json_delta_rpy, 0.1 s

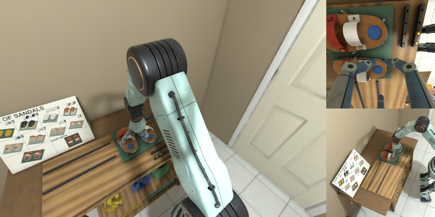R 418 -158 112, 0 0 -100, -62 79 0, 80, tips 0 -21 146, 18 10 147, -88 51 135. Base. Camera 23 142 737, 46 -61 -65, -80 -60 0

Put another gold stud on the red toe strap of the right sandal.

{"arm": {"position": {"x": -24.8, "y": -3.0, "z": -0.9}, "rotation": {"roll": -0.3, "pitch": 0.2, "yaw": -1.1}, "grip": 0.57}}
